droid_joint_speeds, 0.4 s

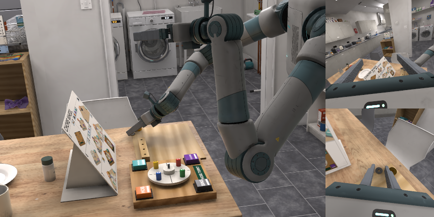R joints 62 36 -99 88 10 -73 -71, 749 -317 27, 69 -37 -62, -48 -88 0, 37. L joints 39 27 12 137 -108 87 -1, 573 205 539, 70 -70 -14, -71 -70 -11, 128. Torso joints 756. Base. Camera 484 1402 738, 7 -94 -33, -100 -5 -6

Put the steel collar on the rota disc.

[-0.01, -0.02, -0.02, -0.05, -0.02, 0.02, 0.02, 1.00, 0.00, 0.00, -0.01, -0.01, -0.01, 0.00, -0.01, 0.00, -0.001, 0.000, 0.000, 0.000]
